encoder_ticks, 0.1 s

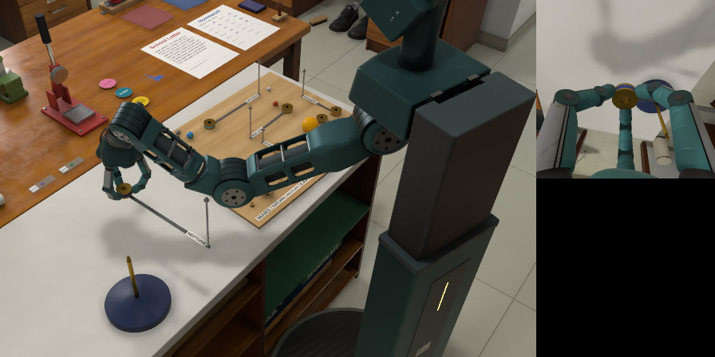R joints -60 58 82 -34 -109 -141, 404 454 206, 1 6 -100, -100 -2 -1, 30, tips 0 -24 151, 20 11 151, -20 12 151. Torso joints 555. Base. Camera -575 757 1167, 59 -42 -69, -57 -82 2
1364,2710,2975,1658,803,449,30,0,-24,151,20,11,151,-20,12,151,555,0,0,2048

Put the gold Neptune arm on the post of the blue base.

1305,2700,3006,1681,803,420,15,0,-10,145,3,1,142,-4,2,143,555,0,0,2048
